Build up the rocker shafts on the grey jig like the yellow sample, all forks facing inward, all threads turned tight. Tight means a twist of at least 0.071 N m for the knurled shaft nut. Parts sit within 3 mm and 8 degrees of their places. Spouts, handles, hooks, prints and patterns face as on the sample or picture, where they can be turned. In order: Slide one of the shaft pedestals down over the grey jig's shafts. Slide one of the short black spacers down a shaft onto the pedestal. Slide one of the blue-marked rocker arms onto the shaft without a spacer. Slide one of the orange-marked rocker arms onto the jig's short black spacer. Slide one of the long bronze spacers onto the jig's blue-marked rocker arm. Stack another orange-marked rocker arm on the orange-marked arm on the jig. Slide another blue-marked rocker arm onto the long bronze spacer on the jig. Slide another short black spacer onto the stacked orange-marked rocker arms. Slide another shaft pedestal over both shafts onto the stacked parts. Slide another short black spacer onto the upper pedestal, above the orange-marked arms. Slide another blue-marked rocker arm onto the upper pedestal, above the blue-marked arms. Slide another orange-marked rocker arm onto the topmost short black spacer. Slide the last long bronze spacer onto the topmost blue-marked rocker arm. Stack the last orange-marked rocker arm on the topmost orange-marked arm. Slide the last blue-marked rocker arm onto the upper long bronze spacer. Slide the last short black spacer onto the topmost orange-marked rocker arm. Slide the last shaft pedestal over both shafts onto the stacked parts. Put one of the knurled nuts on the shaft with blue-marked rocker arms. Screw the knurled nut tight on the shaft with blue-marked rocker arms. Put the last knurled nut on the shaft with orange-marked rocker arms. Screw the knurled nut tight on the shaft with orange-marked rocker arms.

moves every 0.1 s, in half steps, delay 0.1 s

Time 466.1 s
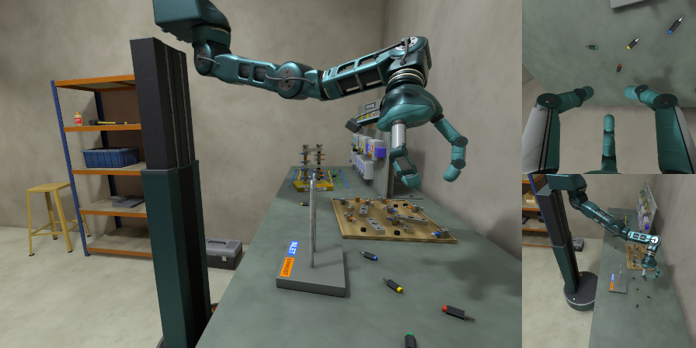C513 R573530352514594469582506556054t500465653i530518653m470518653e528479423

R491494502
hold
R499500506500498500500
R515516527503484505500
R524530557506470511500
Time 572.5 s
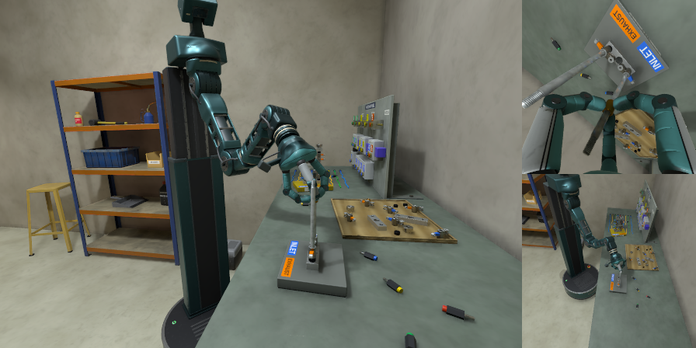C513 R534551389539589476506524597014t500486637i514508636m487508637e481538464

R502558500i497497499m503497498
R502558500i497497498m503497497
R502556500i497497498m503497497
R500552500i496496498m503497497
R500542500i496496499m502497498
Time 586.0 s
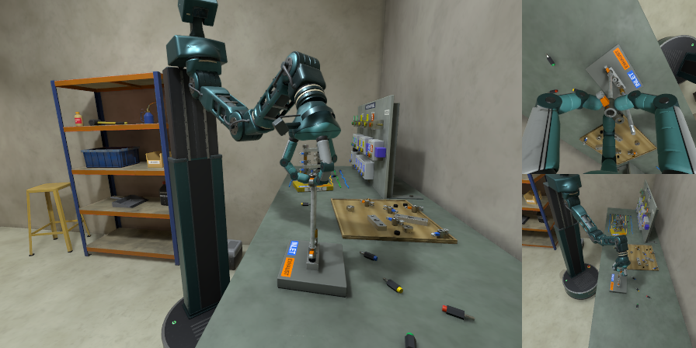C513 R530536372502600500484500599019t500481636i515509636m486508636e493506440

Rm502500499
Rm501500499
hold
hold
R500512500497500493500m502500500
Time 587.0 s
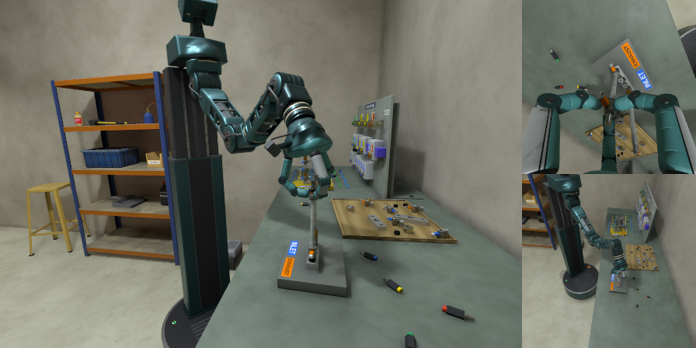C513 R530544372520598495485508599019t500481636i515509636m486508637e487517444

R498528500490500464500i497498499m503500498
R500532500490500464500m503499498
R500540500492500468500
R500550500493500474500m504499497
R500560500497500483500m505499496
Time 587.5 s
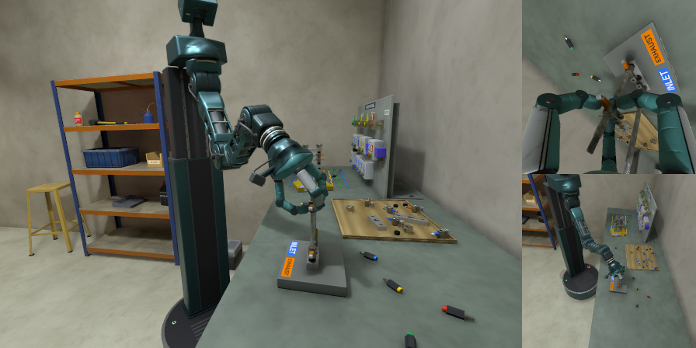C513 R531551372550586487490521597023t500480636i518510636m484509638e476531452

R500564500499500494500m505499496
R502564500m506498496
R502560500m506498496
R500550500m506498496
R500540502m506498496
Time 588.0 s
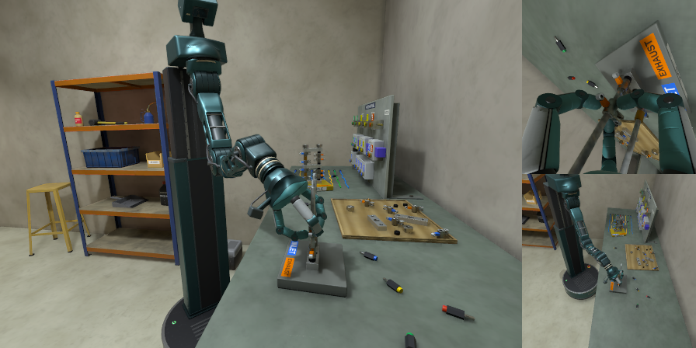C513 R531565372556582485491524597024t500480637i518511635m484509638e472536457

R502530500
R502524500
hold
hold
Ri496498501m504498497
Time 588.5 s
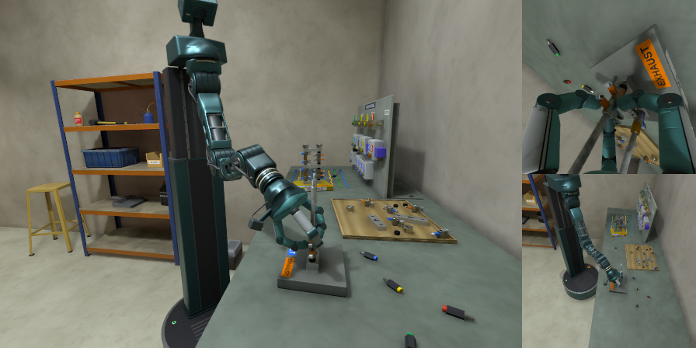C513 R531569372556582485491524597024t500480637i518511635m484509638e472537458

R502510500t500501500i498499501m501499499
R502508500t500499500i500500501m499500500
R500506500t500498500i501500500m499501500
R500502502t500497500i501501500m498501500
R500498502t500497500i502501500m497501500
R500484502t500494500i506503500m493504499
R500464500t500494500i505503501m492504498
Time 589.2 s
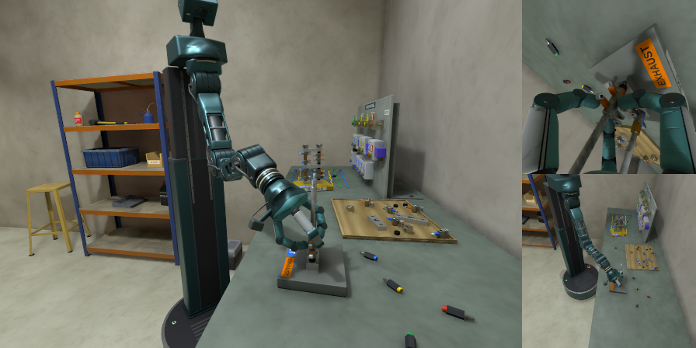C513 R531569372556582485491523597029t500477637i520512635m481511639e472537458

R500438500t500497500i503502501m495503498
R500422500501500504500i500500501m499501499
R502420498506500521500
R504426499511500539500m501499500
R504440499515500552500
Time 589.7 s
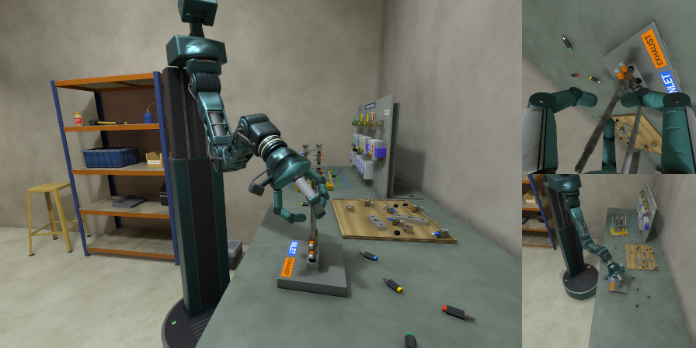C513 R531551372547587487489520597039t500473637i524514636m476514637e475532453

R502450498518500558500
R502440500517500554500
R502424502512500545500
R501406504505498525500
R502400509501496508500
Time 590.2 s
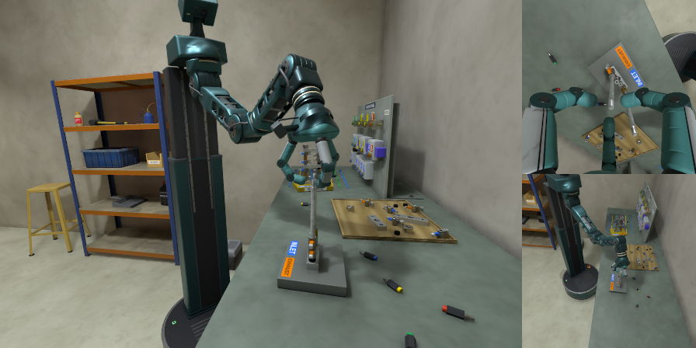C513 R530534372503600500485500599038t500473637i523514636m476514637e492508440

R510436522498490502500
R519478532498486500500
R514500523500490500500
R507502507500496500500
hold
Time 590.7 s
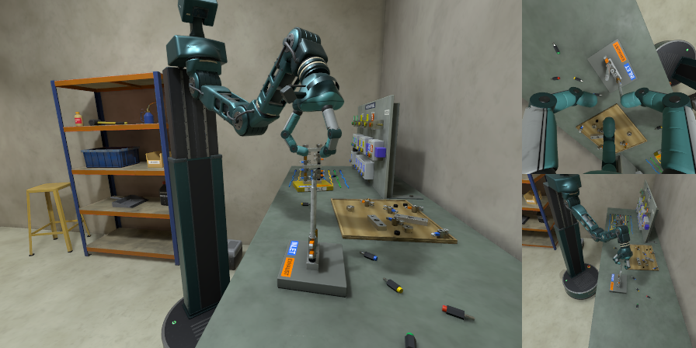C513 R533523378502600499477502597038t500473637i523514636m476514637e497503440

hold
hold
B500500494
B500500484
B500500471
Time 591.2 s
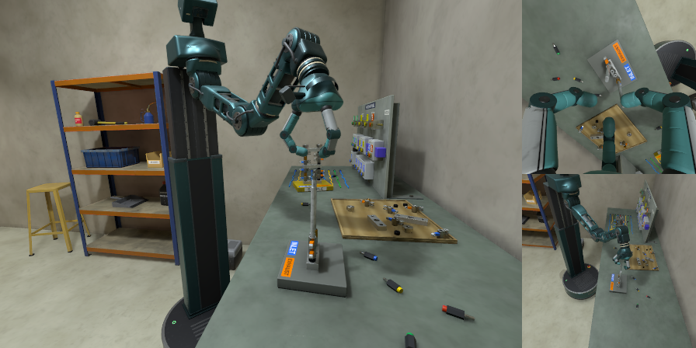C513 R531523377502600499478502597038t500473637i523514636m476514637e496503440

R496500497 B500500460
B500500451
B500500442
R498500500 B500500435
B500500429
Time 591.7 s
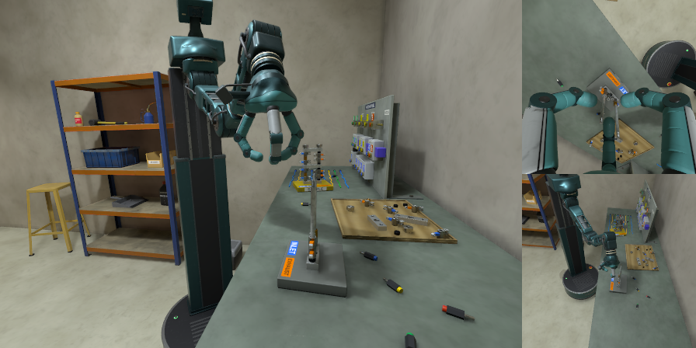C513 R504523363502600499495501600038t500473637i523514636m476514637e482503432

R498500500 B500500425
B500500422
B500500422
B500500423
B500500425
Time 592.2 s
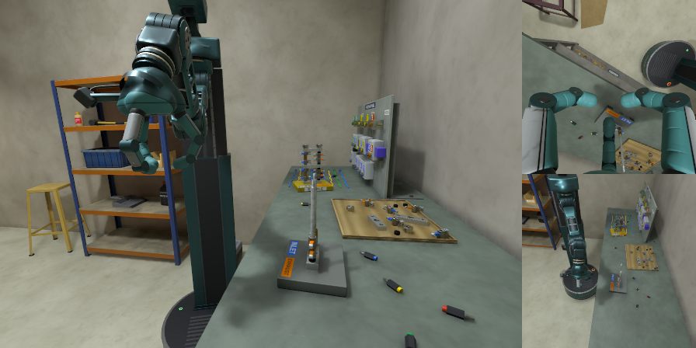C513 R456523351502600498524501597038t500473637i523514636m476514637e455503424

B500500430
B500500436
B500500445
R502498500 B500500454
B500500464
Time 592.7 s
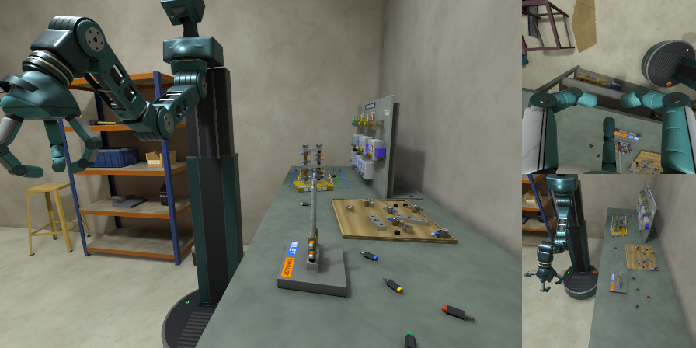C513 R414523353501600498547501588038t500473637i523514636m476514637e430503424

R504500501 B500500474
R504500501 B500500486
R504500499 B503500496
B511500500
B524500501
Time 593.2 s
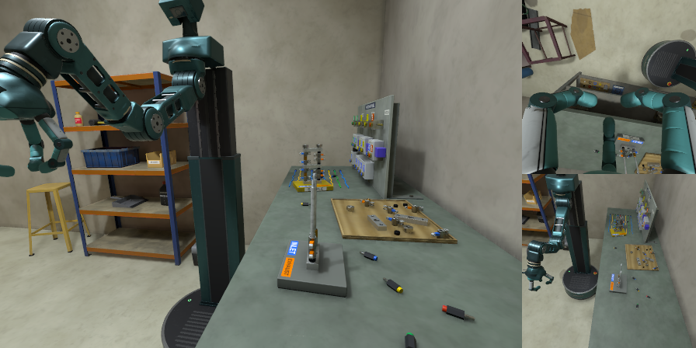C513 R404522355501600497552502585038t500473637i523514636m476514637e422503425

B537500500
B548500500
B556500499
B561500499
B561500499
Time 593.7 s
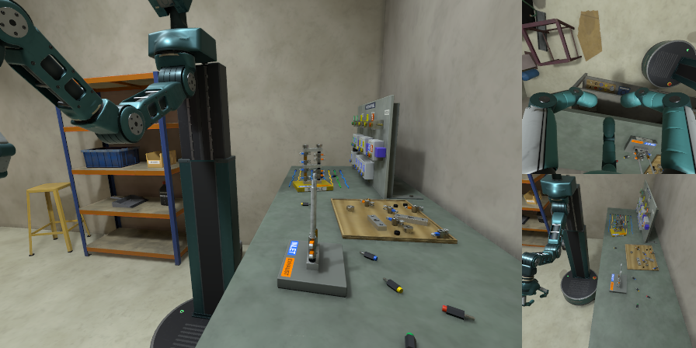C513 R398523331501600498552502585038t500473637i523514636m476514637e418503404

B559500500
B555500500
B548500499
B537500499
B524500500
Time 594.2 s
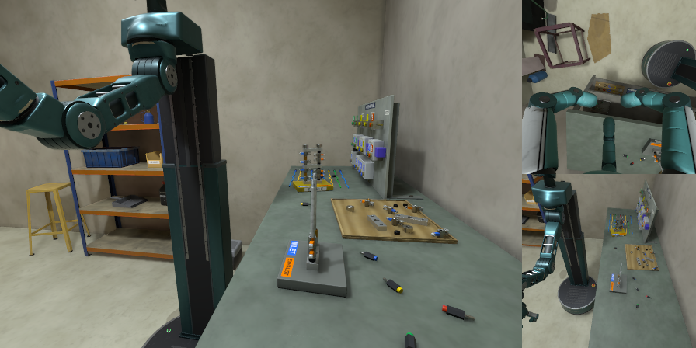C513 R391523301501600498553501585038t500473637i523514636m476514637e411503374

B511500500
B502500503
B499500508
B499500516
B500500523
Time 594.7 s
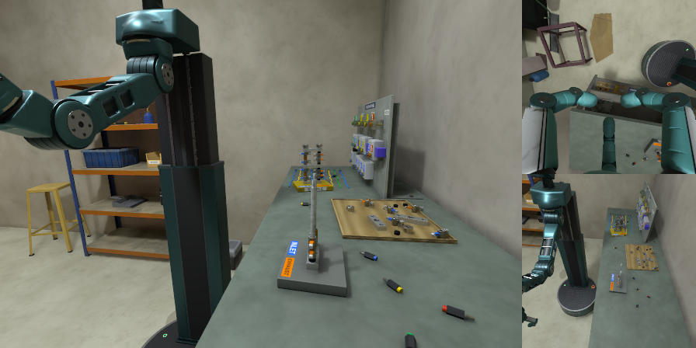C513 R393522298501600497551502586038t500473637i523514636m476514637e410503367

R503504494 B501500529
B501500535
B500500542
B500500548
R502498502 B500500553
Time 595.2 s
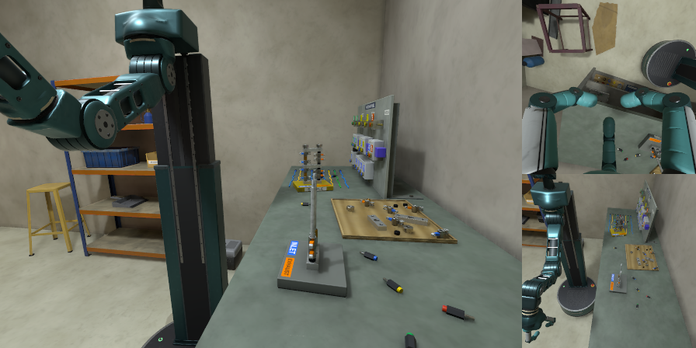C513 R415523294501600498540501592038t500473637i523514636m476514637e422503366

B500500558
B500500563
B500500568
R502500500 B500500571
R502498502500498500500 B500500575
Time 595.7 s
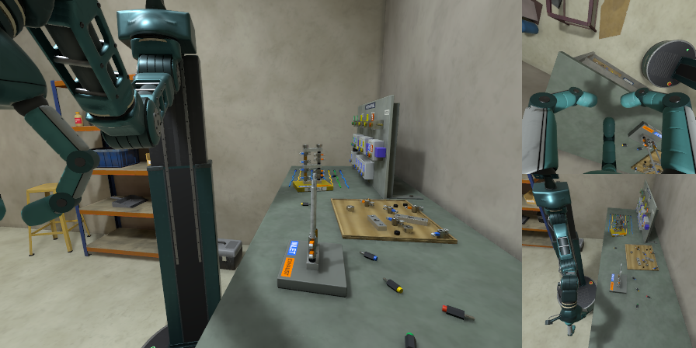C513 R460523296502600498514501599038t500473637i523514636m476514637e450503368

R502498502 B500500578
B500500580
B500500582
B500500583
B500500584
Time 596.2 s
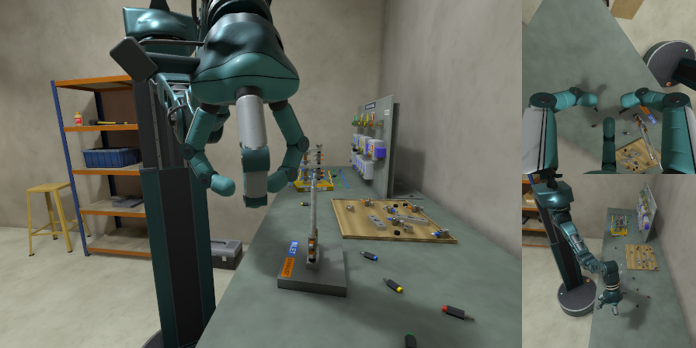C513 R505523311502600499486501599038t500473637i523514636m476514637e472503376

B500500585
B500500584
B500500583
B500500581
B500500580
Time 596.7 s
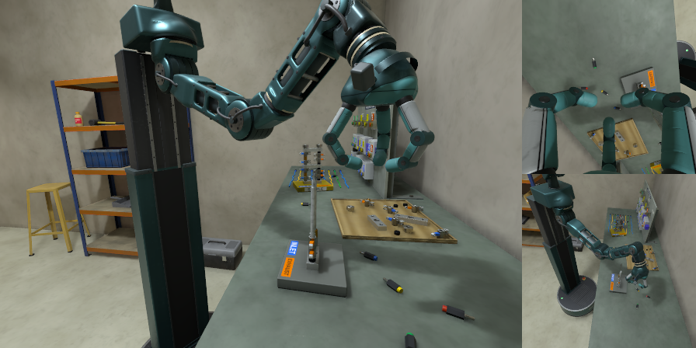C513 R549523343502600500456501590038t500473637i523514636m476514637e498503394

B500500577
B500500573
B500500570
B500500566
B500500561
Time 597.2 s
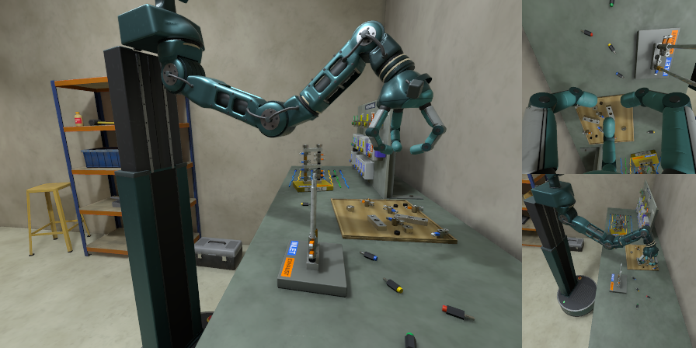C513 R578523381502600500433501574038t500473637i523514636m476514637e515503416

B500500556
R498500498 B500500551
B500500545
B500500538
B500500532
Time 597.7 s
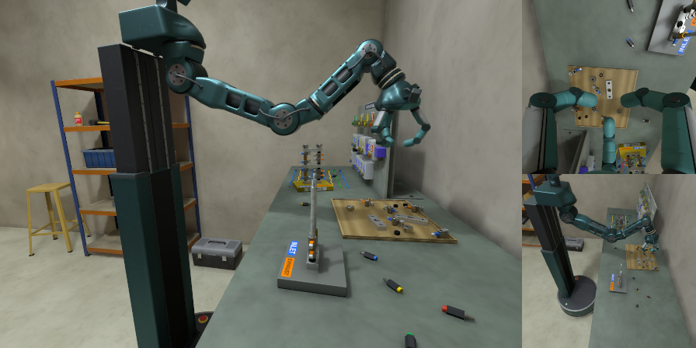C513 R591523412502600501419501559038t500473637i523514636m476514637e522503435

B500500526
R500500498500502500500 B500500519
B500500512
R498500498 B500500506
B507500502
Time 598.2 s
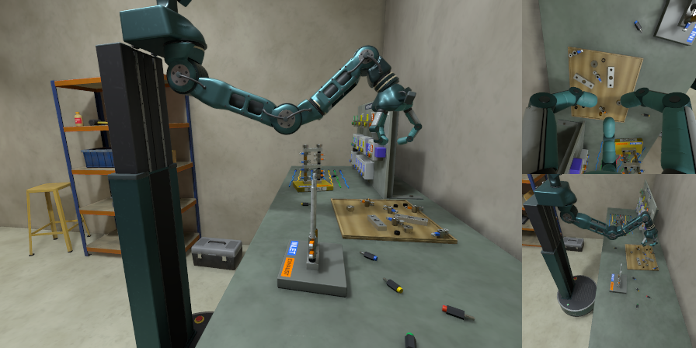C513 R594523424502600501416501554038t500473637i523514636m476514637e525503444

R498500498 B521500500
B534500499
B538500499
B530500499
B514500500
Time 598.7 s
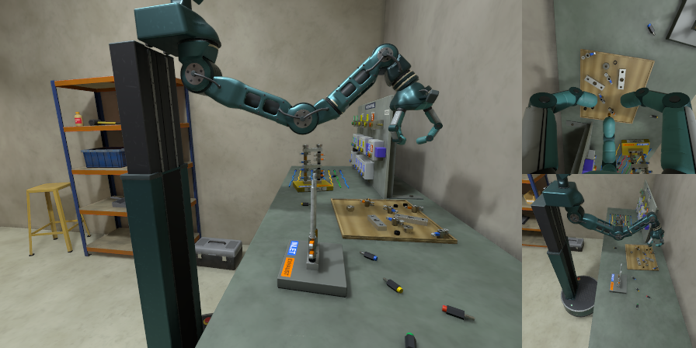C513 R608523421502600501416501554038t500473637i523514636m476514637e536503441

hold
hold
hold
hold
R515510497
